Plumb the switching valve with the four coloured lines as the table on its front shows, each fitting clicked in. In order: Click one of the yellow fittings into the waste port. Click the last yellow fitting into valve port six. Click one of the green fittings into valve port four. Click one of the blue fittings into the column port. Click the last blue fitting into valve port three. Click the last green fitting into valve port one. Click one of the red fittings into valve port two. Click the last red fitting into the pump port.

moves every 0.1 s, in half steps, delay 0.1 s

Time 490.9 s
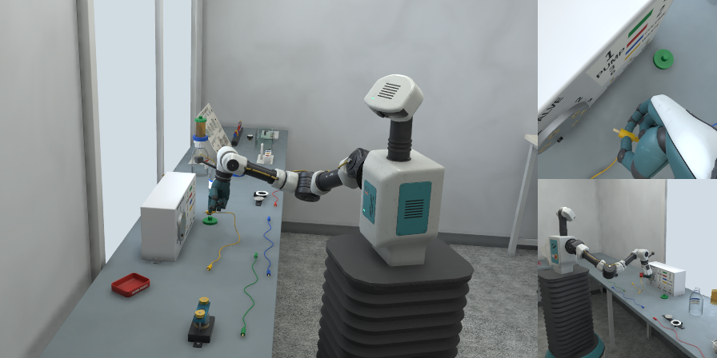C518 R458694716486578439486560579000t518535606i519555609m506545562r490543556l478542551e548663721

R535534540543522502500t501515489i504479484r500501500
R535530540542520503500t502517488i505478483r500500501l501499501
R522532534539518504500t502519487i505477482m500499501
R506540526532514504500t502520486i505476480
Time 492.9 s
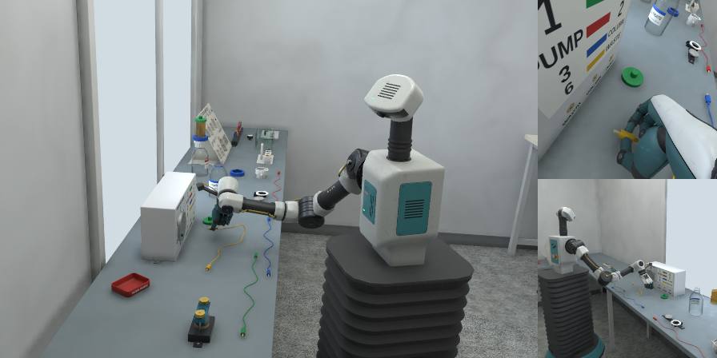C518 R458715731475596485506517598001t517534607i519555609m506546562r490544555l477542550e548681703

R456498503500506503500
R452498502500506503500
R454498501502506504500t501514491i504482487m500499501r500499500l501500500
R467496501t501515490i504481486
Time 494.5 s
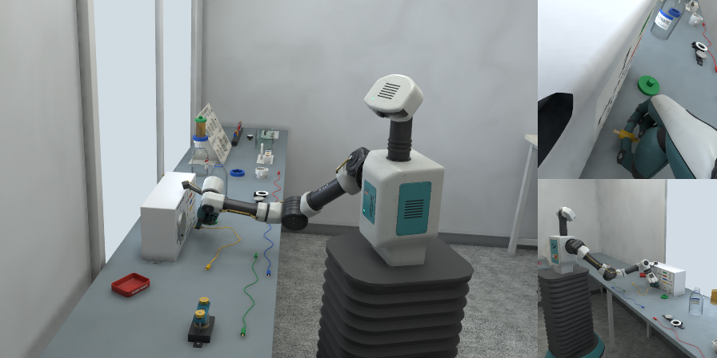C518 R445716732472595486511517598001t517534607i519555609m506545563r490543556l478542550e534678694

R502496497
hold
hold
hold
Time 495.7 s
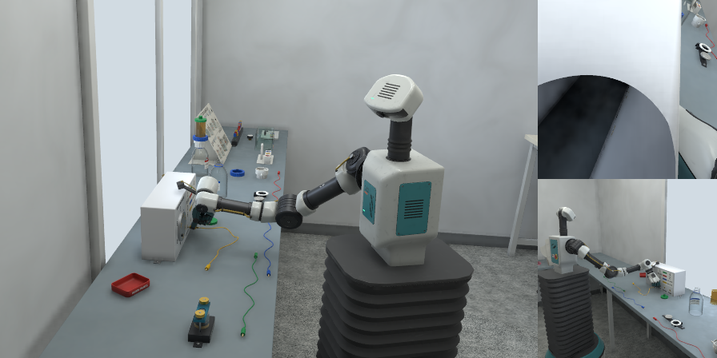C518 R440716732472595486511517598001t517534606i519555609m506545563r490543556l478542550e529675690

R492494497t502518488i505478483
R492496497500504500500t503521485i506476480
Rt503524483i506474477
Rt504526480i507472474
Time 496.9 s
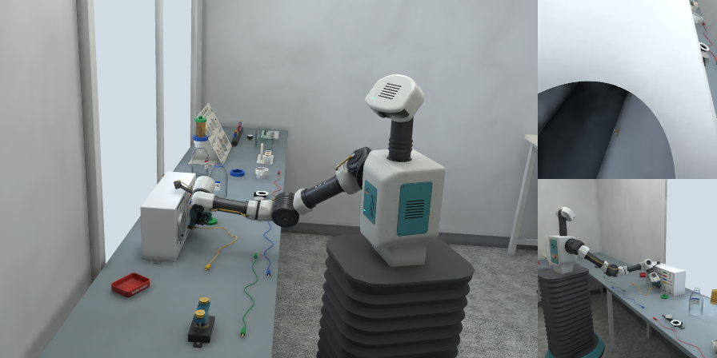C518 R438716732472595487514517597000t517535606i519555609m506545563r490543556l478542550e525672688

R488494499
R490494500
hold
hold
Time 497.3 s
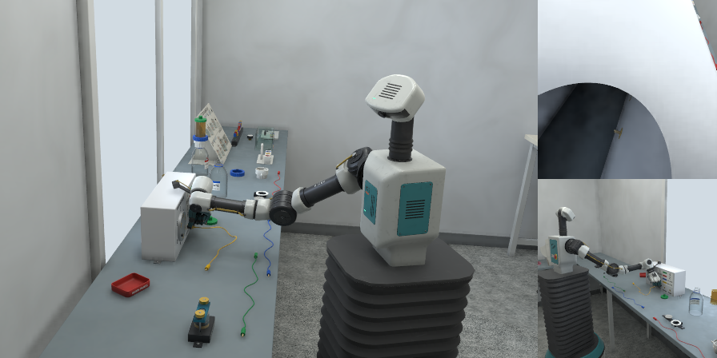C518 R437715732472595488517517597000t515536606i518556609m506545563r490543556l478542550e523671686

R498494499
R504496498
R507496498
R510496497
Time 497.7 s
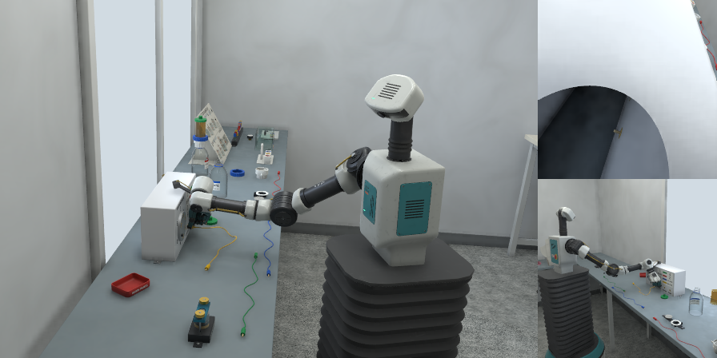C518 R437715732471595488516517597000t516536606i518556609m506545563r490543556l478542550e525672687

R510494497501502498500
hold
hold
Rt503522487i506475481
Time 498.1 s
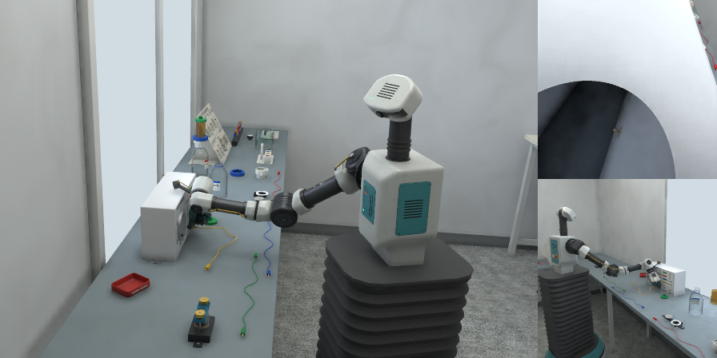C518 R438715731472595488517517597000t517536606i519556609m506545563r490543556l478542550e525673687

Rt501508496i502490495
Rt500499500i500501500
Rt500497499i499503499
Rt500496499i499505499
Rt500493500i499508499m500499505r500498504l500498504
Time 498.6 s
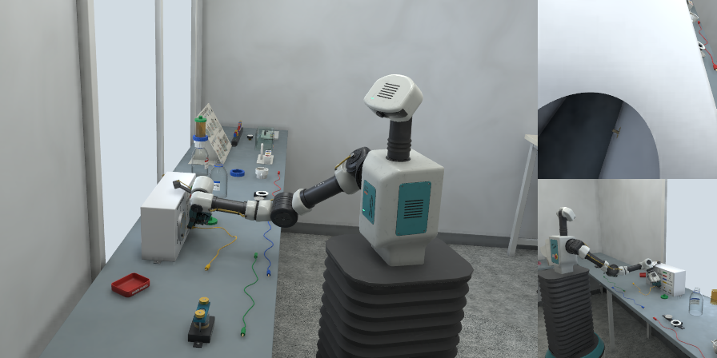C518 R438715731472595488517517597004t518533606i518558609m506545563r490543556l478542550e525673687

Rt500497500i499507499m500499506l500499503
Ri500503499m500500506r500498507l501498505
Rt500502500m500500506r500500504l501499503
R506490499i500499500m500500505r500500502
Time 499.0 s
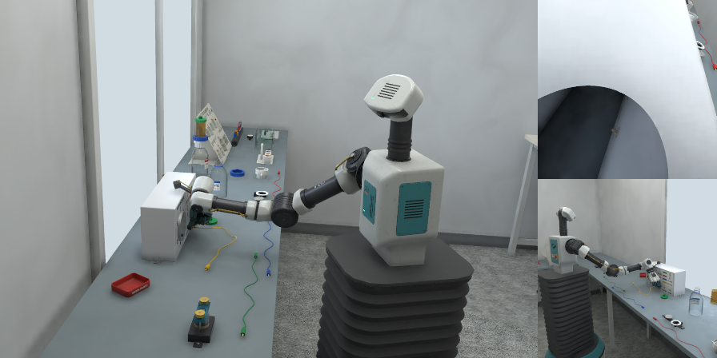C518 R438715731472595488517517597011t518529606i518565607m506544569r490541562l478540555e525673687

R510480500r500500502l500500502
R524468500m500500502r500499503
R540460500r500500502l500500502
R564456497r500500502l500500502
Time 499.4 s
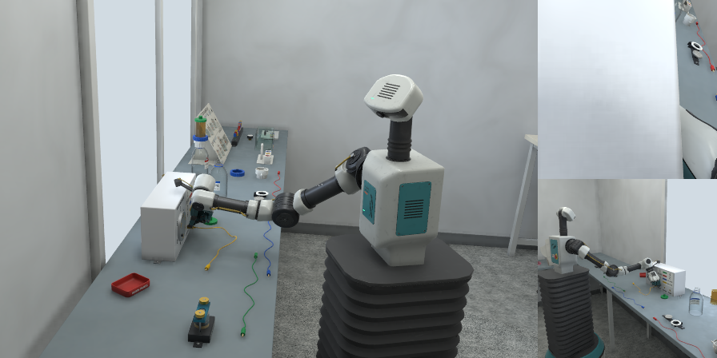C518 R440712732472595489517517597009t518530607i518564608m506544573r490540564l478539557e527674689

R579454493500498500500
R581460485500490500500l501500501
R572468473502480501500
R551482458502466501500
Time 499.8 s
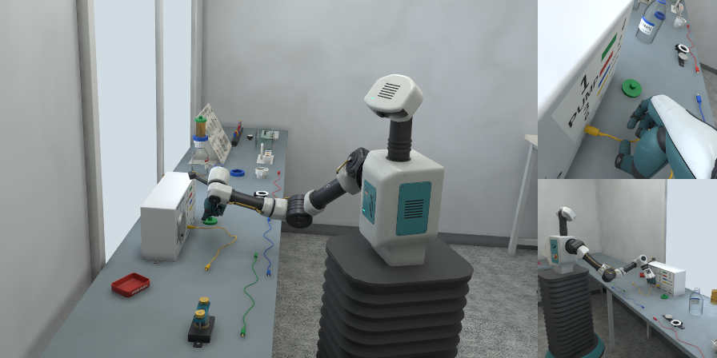C518 R455704730472595488513516598009t517530606i518564608m506544574r490540566l479539559e545679704

R530492445502454504500
R513500435504446505500
R505502432504442505500
R502504432505440504500
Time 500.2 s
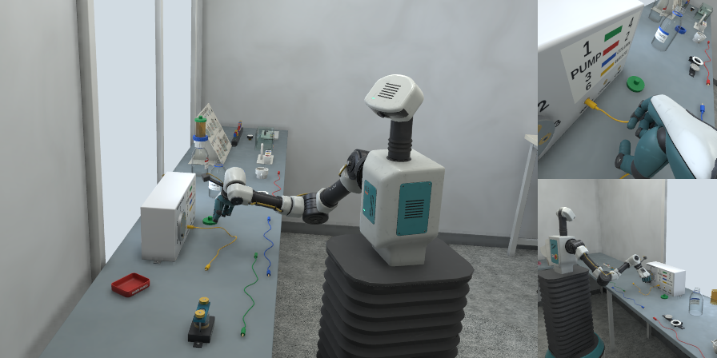C518 R461703721473595483487514598009t517530606i518564608m506544574r490540566l479539560e554679710

R500504433505440504500
R501504431505440506500
R501504431505440506500
R502504432505440506500
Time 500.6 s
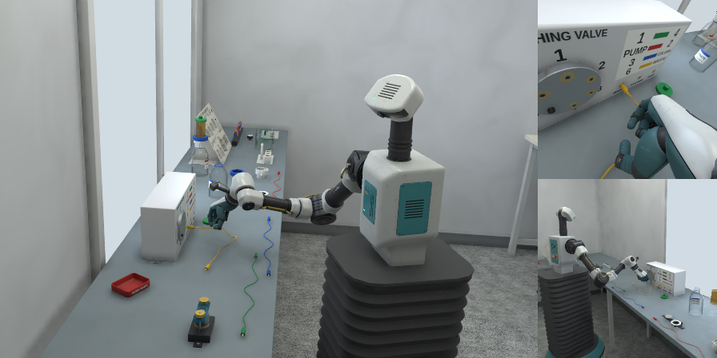C518 R461704708479595476448510585009t517530606i518564608m506544574r490540566l479539560e561680712

R500504433504442505500
R501504431504442505500
R499504430504442505500
R500504436504444505500
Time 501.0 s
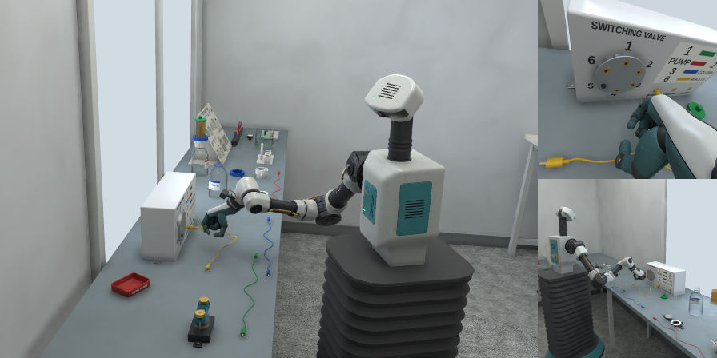C518 R461706694486595473418505558009t517530606i518564608m506544574r490540566l479539560e565682712

R500502443504450505500
R501500458504464505500
R500500473502476504500
R501498486
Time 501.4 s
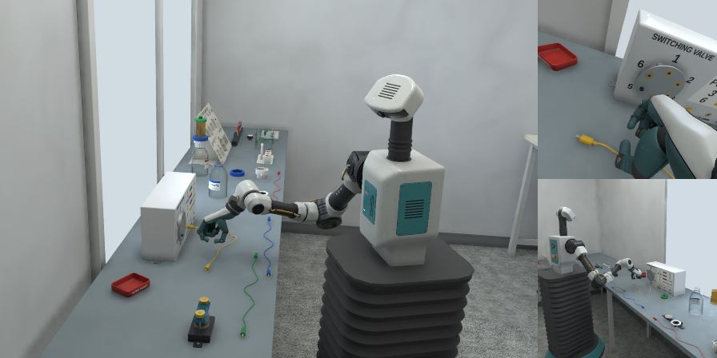C518 R462707683492596472404500527009t517530606i518564608m506544574r490540566l479539560e565684710

R500498493500496500500
hold
hold
hold
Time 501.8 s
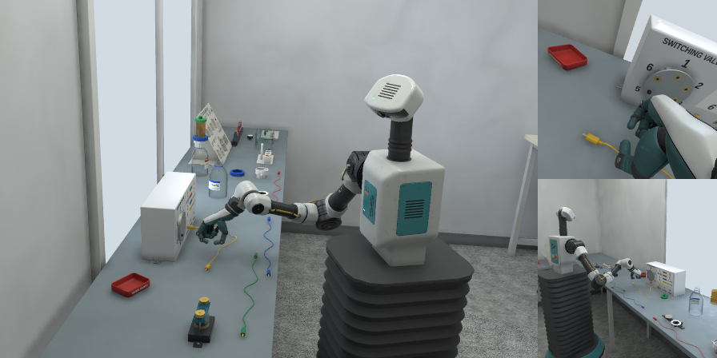C518 R461707681493596471402500522009t517530606i518564608m506544574r490540566l479539560e564684709

R500506490t500496500i500503500
R500518480
R497534463
R495544452
R493552448
